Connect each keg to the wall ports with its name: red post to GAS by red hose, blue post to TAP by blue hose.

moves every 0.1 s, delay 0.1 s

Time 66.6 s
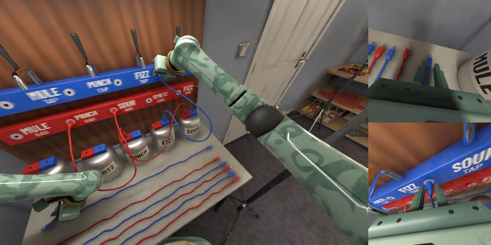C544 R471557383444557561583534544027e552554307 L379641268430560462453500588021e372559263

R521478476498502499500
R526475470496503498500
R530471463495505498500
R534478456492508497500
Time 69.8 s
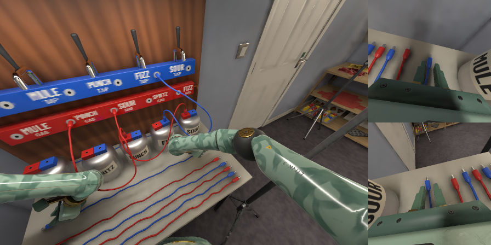C544 R530642350571560537547499412021e546569301 L379641268430560462453500588021e372559263

hold
hold
hold
hold
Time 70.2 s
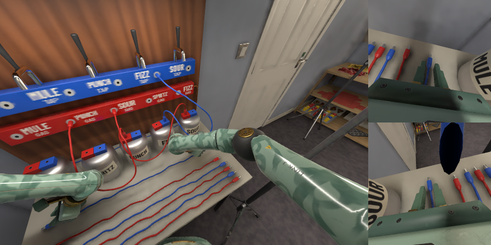C544 R530642351570560538547500412021e546569301 L379641268430560462453500588021e372559263

hold
hold
hold
hold
R503508503 L496509499
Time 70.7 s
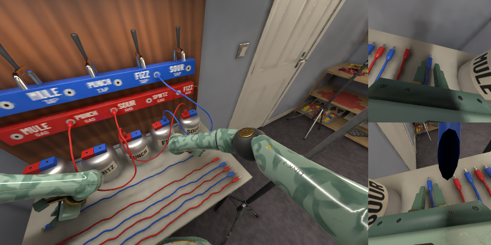C544 R530642351570560538547500412021e546569301 L379641268430560462453500588021e372559263

R506517506 L492517497
R508520507 L489519496500499500500
R509516507501500500500 L489516495
R511512506 L489512494
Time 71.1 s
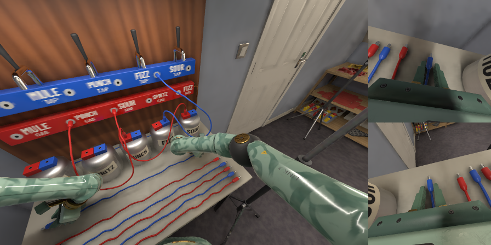C544 R533649353571560537547499412021e544573299 L375648267430560462452500588021e372562263

R511508505 L489508494
R507505503 L493504496
L497502498
hold
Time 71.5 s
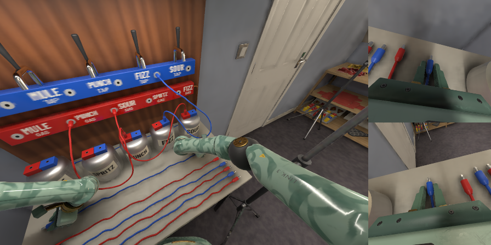C543 R536651355571560538547500412021e544575298 L372651266430560462452500588021e372563261

R503502502500500500479 L498502499500500500479
hold
hold
hold
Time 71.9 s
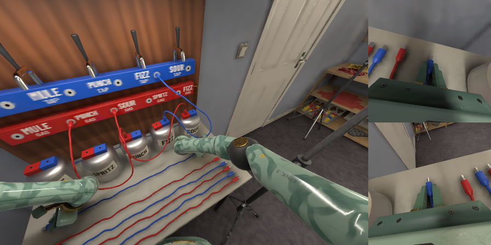C543 R536651355571560537547500412015e543576298 L372650265430560461452500588015e371563261

hold
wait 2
R505499496502501500500 L507494500498501499500
R509495491505503500500 L519485500495501497500
R513490486508505500500 L535474498492501495500
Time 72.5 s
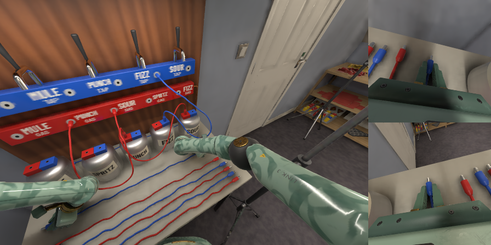C543 R537651354571559538546501411014e545575298 L373650265430560461452502588015e372562261

R516486481511507499500e520490508 L545466497489501494500
R518483477513508499500 L550461496487501493500
R520481474514510498500 L552459496486500493500
R522479473515511498500 L553458497486500493500
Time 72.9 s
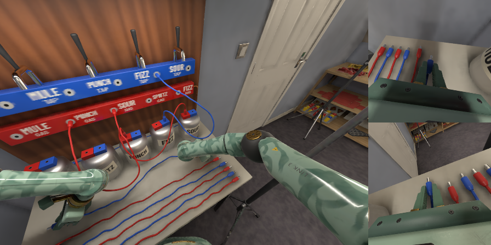C543 R542646347574553541539514409014e554571302 L390637264435561454455518587015e374558268

R523479472515511498500 L553459498487500493500
R522479471515510498500 L553460505493498493500
R521479471516510498500 L553463514499495493500
R521479472516511498500 L551466524507492494500
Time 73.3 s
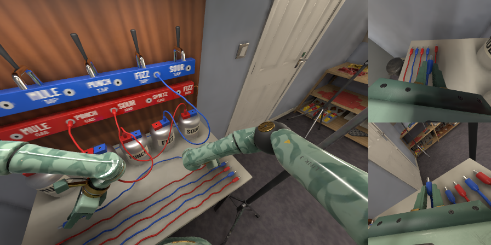C544 R551637336580544541527534410014e561565304 L412621265442560445457535583015e383550282

R522479471515511498500 L549469531513489495500e521476520
R522478471515511498500 L549470536517487495500e519477516
R522478471516511497500 L548471538518487495500e520477515
R521478471516511497500e491481503 L548471539519488495500e523476514
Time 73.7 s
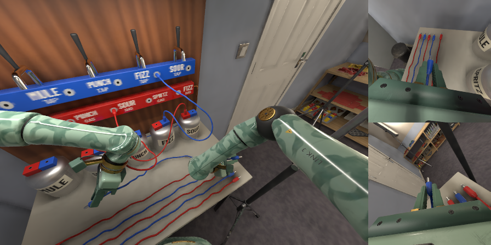C544 R560629324586534538516553417014e559553307 L432608277454572448448525582015e393540291

R520477471515510498500e503487502 L547472539519488495500
R516473473512507500500e509483502 L548471539519488495500
R510470478507503500500e505478502 L548470540519487495500
R498473490498497501500e502476501 L548470540519487495500
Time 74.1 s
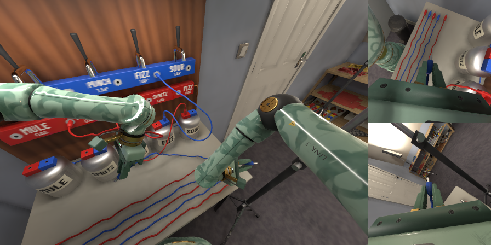C544 R568619313591525533507569428014e558546308 L452596293467587463435508576015e402530297

R488479502491492502500e502477500 L547471540519488495500
R483483508488489503500e505478500 L547470540519488495500
R483485509487488503500e506482499 L547469541519488495500
R483486509486488503500e510482499 L548469541520488495500
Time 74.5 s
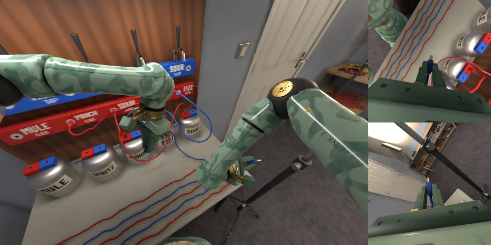C544 R565610312587531539512563423014e560536308 L471585310477596482423493563015e415521301

R483486509486488504500e514484498 L548468541520488495500
R482486509486488504500e518487498 L547469540520487495500
R482486509487488503500e518490498 L546469541520487495500
R483486508487488503500e517491497 L546469542520488495500
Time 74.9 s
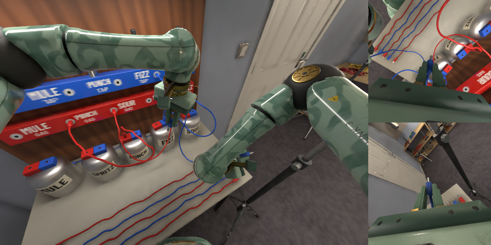C544 R557604316577544545523547415014e566530308 L490572328484599505413483546015e431514302

R483486508487488503500e519493497 L545470543521489495500
R482485508487489504500e517496496 L541478550523491493500
R482486508487489503500e516496497 L534490557525495492500
R482486508486488503500e514494496 L523504563527499491500
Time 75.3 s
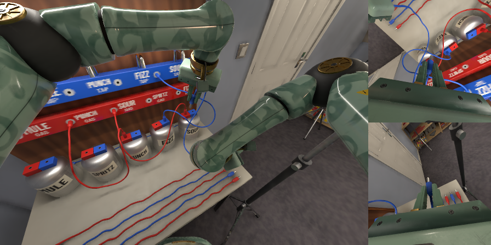C543 R550599319567557548536531412014e573527307 L508561346487595530406479525014e449511301

R482487508486488503500e515496497 L515517564526502490500
R481485508487488504500e514500497 L512527559520503486500e497536510
R482486506487488504500 L512538552512502483500e498538508
R483484507487488503500 L512543545504500479500
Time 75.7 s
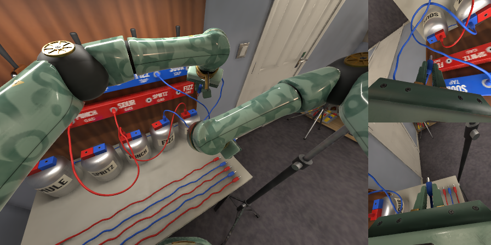C544 R543592322556569545550515415014e579525305 L516567371500581558403486520014e453523304

R484488506487489503500e506505499 L511551534498499480500
R485488506489490503500e503499499 L497551524497499489500
R488489505491492502500e502498499 L483548514499499500500
R491491502494494502500e502500499 L479536506500499506500
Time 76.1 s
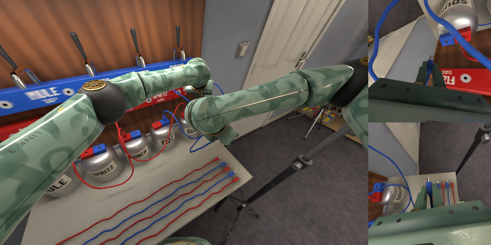C544 R536586325546579540562503422014e582526304 L518587386518579559402508518014e456539305

R494494501496496501500 L483522501501499506500
R497498500498498501500 L490514499501499505500
R498499501499499501500 L495507500
L498502500
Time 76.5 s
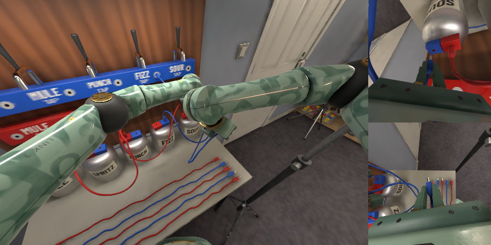C543 R533585327542583537567499426014e582527305 L511599388511580560401501517015e455545305

R500499499
hold
hold
hold
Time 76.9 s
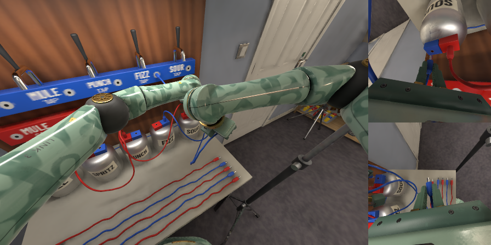C544 R533584327542583537568499426014e582527304 L511600388510580559401500517014e455545305

hold
hold
L500503499
L500507499
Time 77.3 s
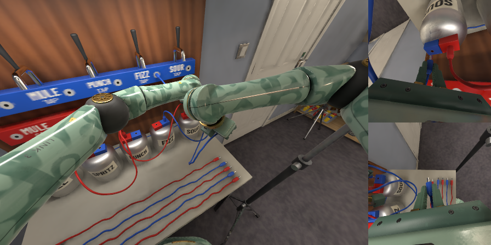C544 R533584327542583537568499426014e582527304 L511600388510580559401500517014e455545305

L499509499
L499509499
L500510499
L501509499
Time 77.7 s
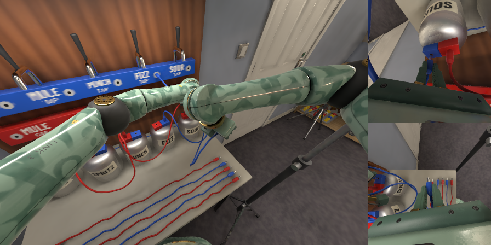C544 R533584327542583537568499426014e582527304 L511604388510580559401500517014e455547305

L500506499
hold
hold
L500508499
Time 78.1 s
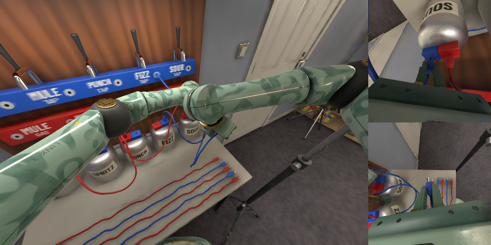C543 R533584327542583537568499426014e582527304 L511605389510579560401500517014e456548305

L500514500
L501517500
L500519500
L500518500
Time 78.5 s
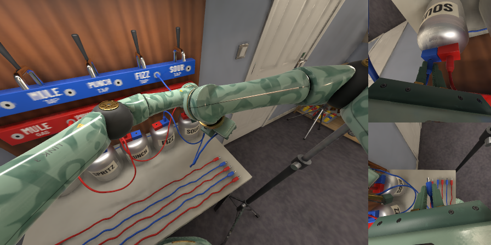C543 R533584327542583537568499426014e582527305 L511608389510579561401500517015e457550305

L500515499
hold
hold
hold
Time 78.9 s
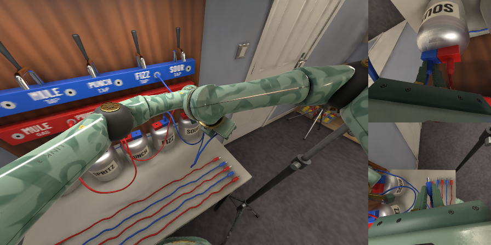C543 R533584327542583537568499426014e582527305 L511609389510578562401499517015e457550305

hold
hold
L500508499
L500503499
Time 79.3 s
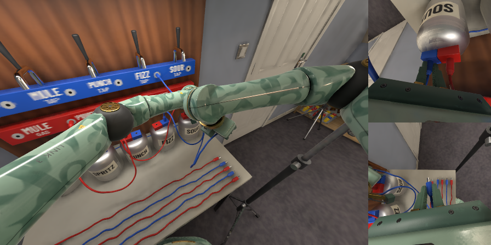C543 R533584327542583537568499426014e582527305 L511609389510578562401500517015e457550305

L500499499
L500497499
hold
hold
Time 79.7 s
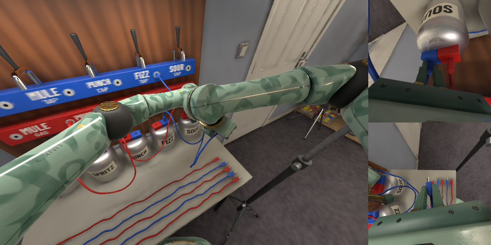C544 R533584326542583537568499426014e582527304 L511608388510580559401500517015e457550304

hold
hold
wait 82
L500499499
hold
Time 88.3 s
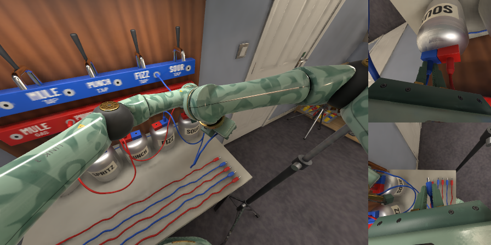C544 R533585327542583537568499426014e582527304 L511608388510580559401500517014e457550304

hold
hold
L500499499500500500513
hold
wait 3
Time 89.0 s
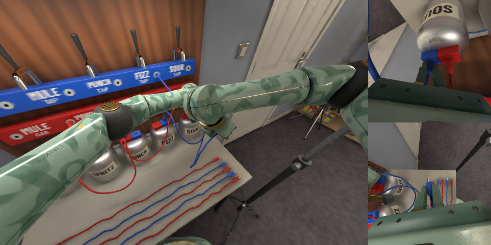C544 R533585327542583537568499426014e582527304 L511608388510580559401500517014e457550304

hold
R500500498500500499500 L500498499
R501505493499501498500 L499489494
R502510488499501497500 L500479489500500499500
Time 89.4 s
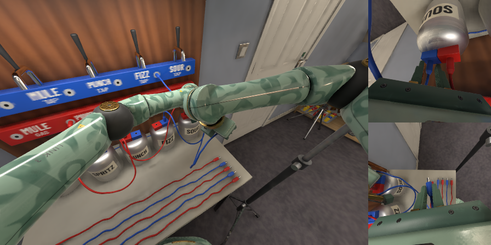C544 R533585326542583537567498426014e582527304 L511608388510580559401500517027e457550304

R502513485499502496500 L506469495500500497500
R501513484498502495500 L515463503499501494500
R502514483498502495500 L521457501500502494500
R502514483498502496500 L520452493
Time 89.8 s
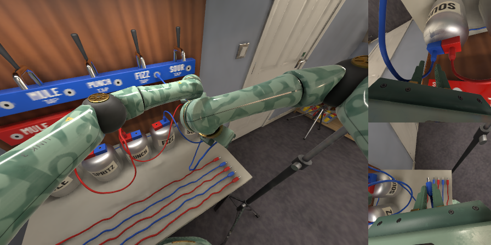C544 R534590321548581534566493425014e578526305 L514597387514579559402504517027e454544305

R502513483499502496500 L510449481503501504500e496468501
R502513483499501495500 L500450472504501512500e491462499
R502513483499501495500 L492455465501501516500e492461497
R502513484498502496500 L491460460496500516500
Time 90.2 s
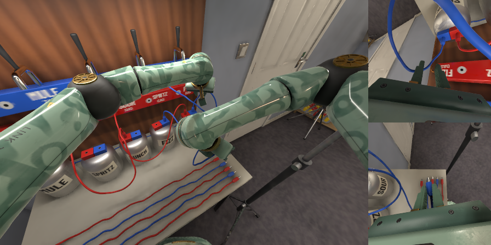C544 R534596314554578532563488424014e573526306 L518577381511578562402499519027e453532305

R502513485498502496500 L493465454489500513500
R501512487499502496500 L495472451484499510500
R500507492 L486482452480499506500
L473492456478499504500
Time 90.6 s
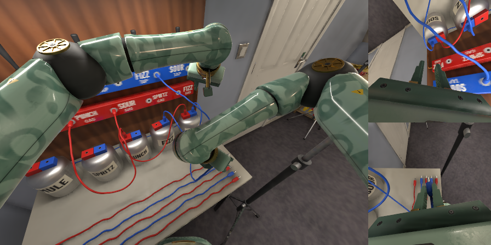C544 R535601308559575529560482422014e566528307 L515562363497586552404484521027e453519303

L459503465478499502500
L452512472480499501500
L449518473481500500500
L450520471481501501500
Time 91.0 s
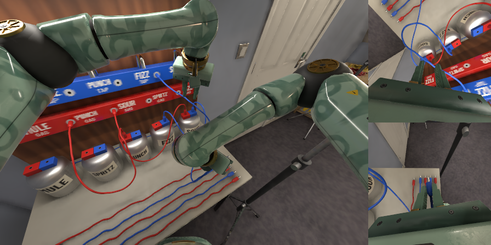C544 R535602308560575529560482422014e566528308 L501562348494596526404488525027e440515303

R500499499 L453523465481503502500
R500498500500499500500 L457526460482505503500
R496491504500495502500e504500499 L461530454483508504500
R490483510500491503500e509497499 L466533450483510504500
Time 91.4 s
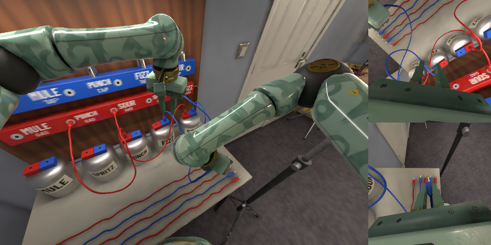C544 R535602308560575529561482422014e566528307 L482571334493600502405493532027e421518302

R484473516500485505500 L469534448483511505500
R479465521500480507500 L470535447484511505500
R476459523500478508500 L470534448484511505500
R474457525501476508500e519496496 L470534448484511505500
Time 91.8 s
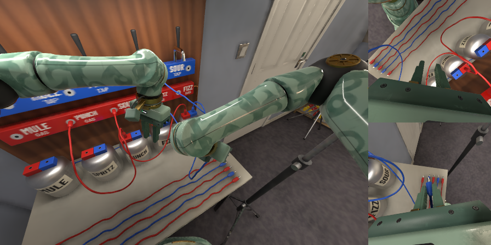C544 R529591314547579539576487436014e571526307 L469584313486597482412496547027e409524299

R472456525501475508500 L470534447484512504500
R472456525501475509500 L470534448484511504500
R472455524501476509500 L470534448484511505500e485527494
R473455525501476509500 L470533448485512505500e486531493
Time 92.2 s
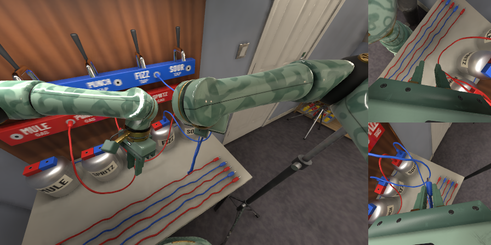C544 R518573324521583551594497466014e578527305 L457598292477591464421504561027e401533297

R474455528502475509500 L470533448485512504500
R477457533503476509500 L470533448485511504500
R486464542506479508500e488543503 L470532450485511505500
R496473551508482508500e485549501 L469532451485512505493
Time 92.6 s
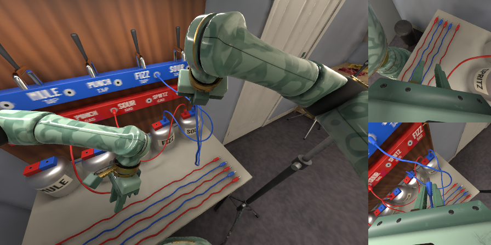C544 R507555336492583555600509499014e579537306 L445612271465580451431513572027e396546294

R508485558509488507500e486549497 L464531457488511505500
R516493559510493505500 L457529465492510506500
R519498559511495504500 L448527476497508507500
R519500559511495504500 L442526487502507508500e470510469
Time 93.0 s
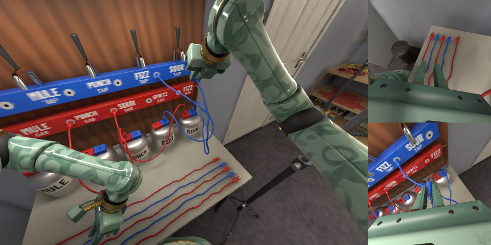C544 R510548359474576559596518520014e573555306 L430625252450567445442521579020e391558287

R517503560511495505500 L439523496505506508500e467504464
R511506558511493505500 L438521501507506509500e468500462
R499513551509490505500 L440519502507506509500
R488519543507489505500 L445518502507505508500
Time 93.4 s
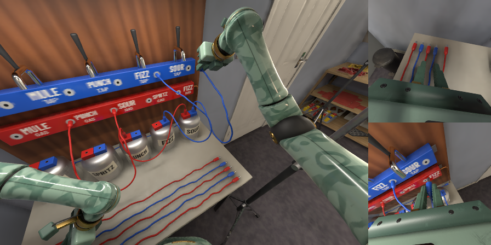C544 R516549383464566566593520530014e571560305 L405635249438563453448512584020e378560273

R485518531505491504500 L458513502505504506500
R487513519504493503500 L472509502504503504500e489501479
R492506509502496501500 L486504502e493502485
R496503504501498501500 L493502500e496502490
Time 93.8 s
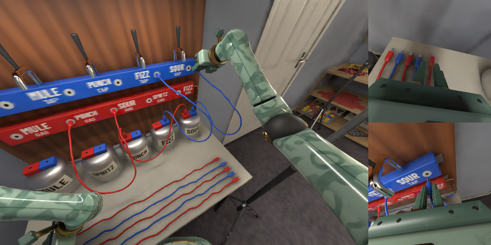C544 R512556396452559565587522544014e567560305 L387641249430560461452502588020e372560261

Le499501496
hold
R500500499
hold
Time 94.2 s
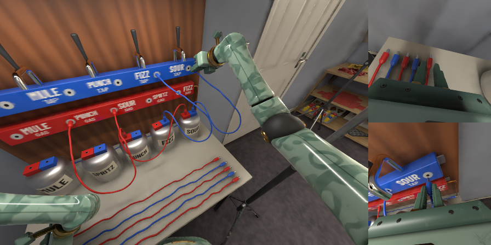C544 R510557398450558564586523546014e566560305 L385641249430560462452501588020e370561259

hold
hold
hold
hold
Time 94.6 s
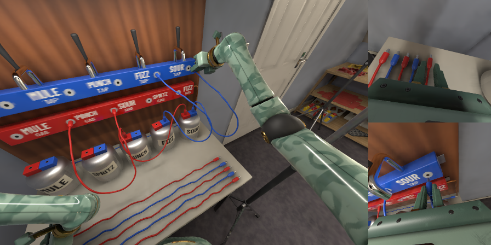C544 R510558398450558564586523546014e566560305 L385641249430560462452501588020e370561259

hold
hold
hold
hold
